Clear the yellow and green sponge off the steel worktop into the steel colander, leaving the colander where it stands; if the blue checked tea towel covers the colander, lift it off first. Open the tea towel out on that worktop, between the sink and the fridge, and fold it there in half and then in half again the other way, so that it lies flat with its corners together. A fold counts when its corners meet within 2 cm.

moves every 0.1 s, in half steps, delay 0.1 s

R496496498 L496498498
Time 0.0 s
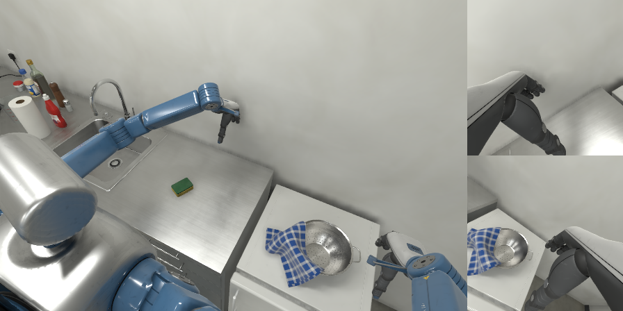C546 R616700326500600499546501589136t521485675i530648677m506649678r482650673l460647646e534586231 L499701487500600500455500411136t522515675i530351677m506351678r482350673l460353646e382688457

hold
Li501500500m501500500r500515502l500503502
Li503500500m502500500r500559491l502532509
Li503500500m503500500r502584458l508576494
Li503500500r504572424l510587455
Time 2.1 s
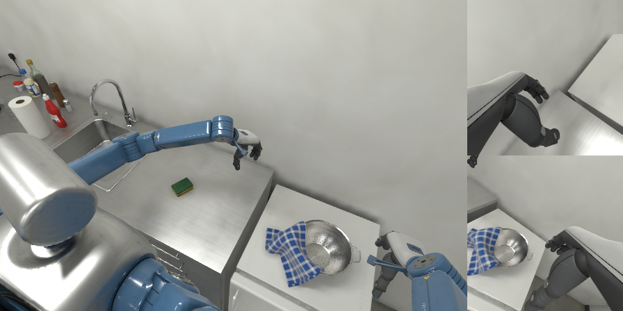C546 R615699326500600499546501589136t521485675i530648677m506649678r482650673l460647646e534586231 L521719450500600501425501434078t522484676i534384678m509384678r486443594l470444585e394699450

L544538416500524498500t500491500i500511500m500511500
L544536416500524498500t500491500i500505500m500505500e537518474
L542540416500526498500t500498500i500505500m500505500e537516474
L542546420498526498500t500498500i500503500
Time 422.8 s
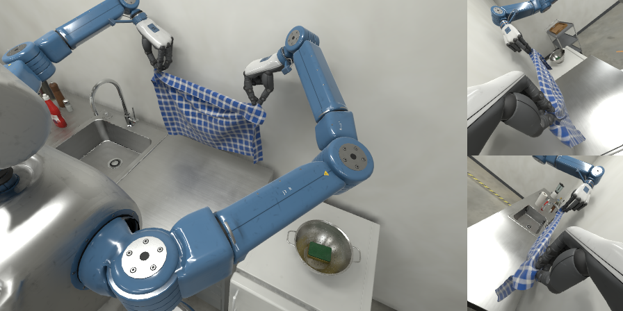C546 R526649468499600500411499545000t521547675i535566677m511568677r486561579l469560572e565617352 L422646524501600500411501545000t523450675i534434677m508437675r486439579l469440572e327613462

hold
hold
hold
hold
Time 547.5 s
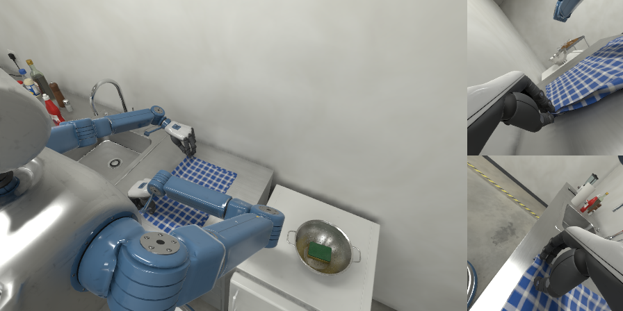C546 R405768417500600500411500545047t521532677i533600678m509601678r486557594l469555585e529692355 L447762506539590480420543541000t522449678i536431678m512429679r486439579l469441572e349679448

R494498500e495492514
R496498500e497492512
hold
R500496496
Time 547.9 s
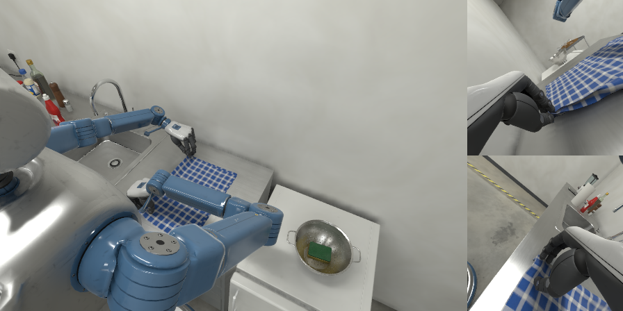C546 R403768418500600500411500545047t521532677i533600678m509601678r486557594l469555585e528692357 L447762506539590480420543541000t522449678i536431678m512429679r486439579l469441572e349679448

R500482496
R500466496
R502452496
R504450496
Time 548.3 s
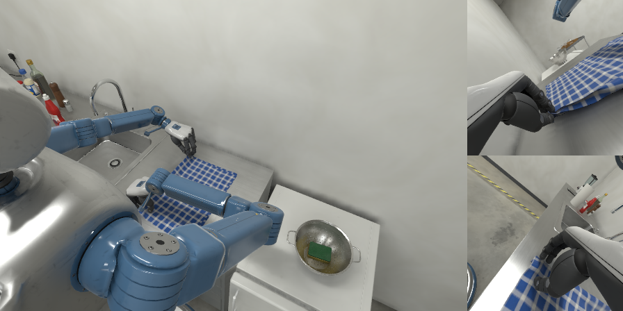C546 R403765418500600500411500545047t521532677i533600678m509601678r486557594l469555585e528691357 L447762506539590480420543541000t522449678i536431678m512429679r486439579l469441572e349679448

R512450491
R523454485
R543466472
R560478463
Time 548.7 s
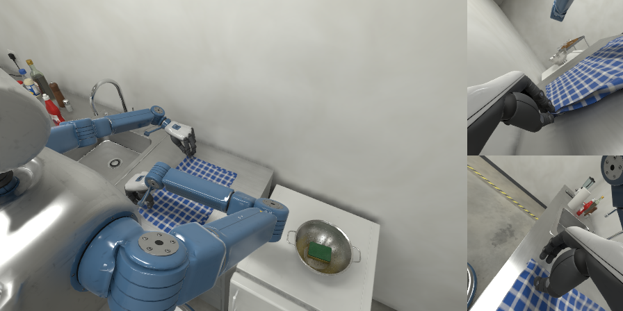C546 R406755416500600501411500545047t521532677i533600678m509601678r486557594l469555585e533687357 L447762506539590480420543541000t522449678i536431678m512429679r486439579l469441572e349679448

R572486457
R576490454
R576492454e562464449
R576492456
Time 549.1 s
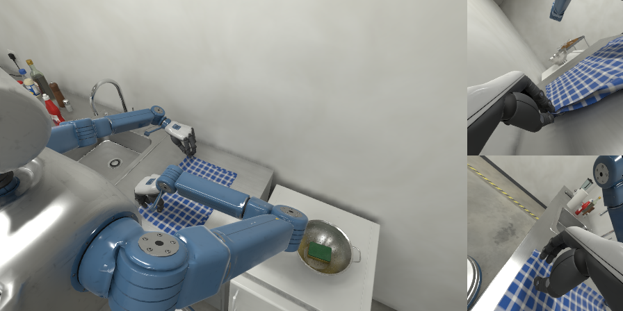C546 R420751409499600501411499545047t521532677i533600678m509601678r486557594l469555585e545683347 L447762506539590480420543541000t522449678i536431678m512429679r486439579l469441572e349679448

R574492456
R574492454
R572490457
R568492459
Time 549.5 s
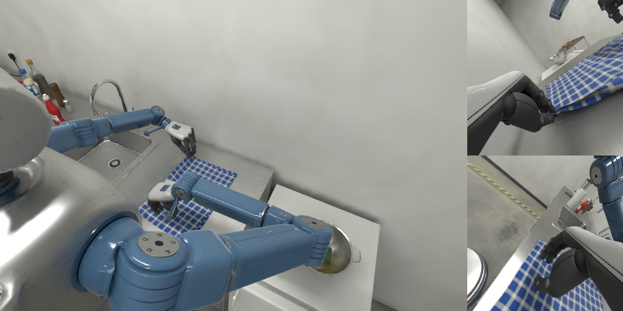C546 R436749400499600501411499545047t521532677i533600678m509601678r486557594l469555585e558675333 L447762506539590480420543541000t522449678i536431678m512429679r486439579l469441572e350678448

R555494467
R537496478
R518498489
hold
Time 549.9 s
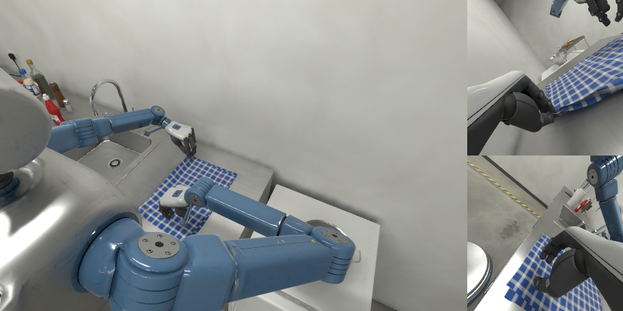C546 R448748393499600501411499545047t521532677i533600678m509601678r486557594l469555585e566670322 L448762506539590480420543541000t522449678i536431678m512429679r486439579l469441572e350678448

hold
hold
Lt503462484i493515493
Lt502473489i496507497m496509493r500501502l501501502
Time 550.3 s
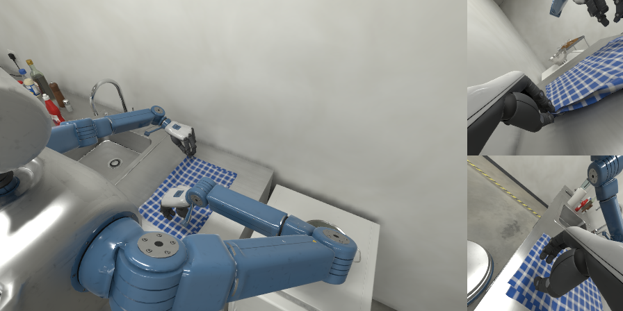C546 R448748393500600500411500545047t521532677i533600678m509601678r486557594l469555585e566669322 L448762506539590480420543541000t522449678i536431678m512429679r486439579l469441572e350678448

Lt500494496i499491500m498493498r500502505l501502507
Lt500509499i500482501m498483500r500503511l501503511
Lt500513500i501479500m499480501r500502507
Lt499515501i499483500m499483501l501501506
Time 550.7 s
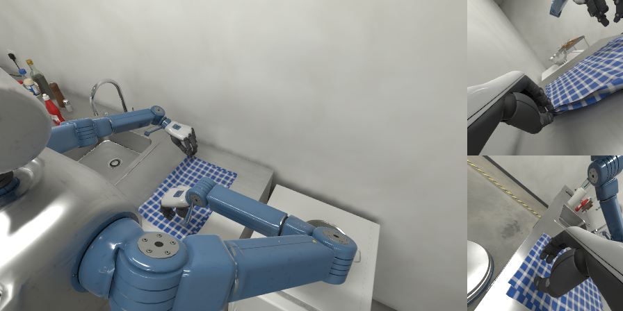C546 R448748393500600500411500545047t521532677i533600678m509601678r486557594l469555585e566669322 L448762506539590480420543541003t522446675i534423678m510422677r486441585l469443578e350678448

Lt500506500i499493499m500493500r500500503
Lt500501500i499499500m500499500
L498494496r500500503
R504500496 L494482498r500501502
